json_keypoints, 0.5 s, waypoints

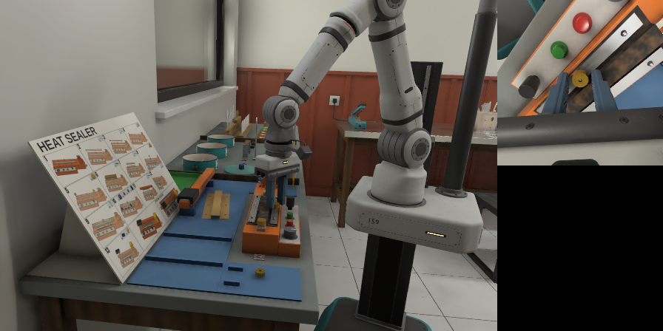R 378 -258 878, 0 0 -100, 93 -37 0, 28. Base. Camera 1154 49 1201, -86 -43 -27, -45 89 3
{"arm": {"points": [377.2, -258.7, 997.6, 355.5, -249.7, 877.5, 399.7, -267.3, 877.6]}, "base": [0.0, 0.0, 0.000]}

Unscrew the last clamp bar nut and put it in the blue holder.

{"arm": {"points": [377.1, -258.4, 997.4, 373.9, -249.2, 877.4, 381.4, -267.8, 877.4]}, "base": [0.3, 0.0, 0.000]}
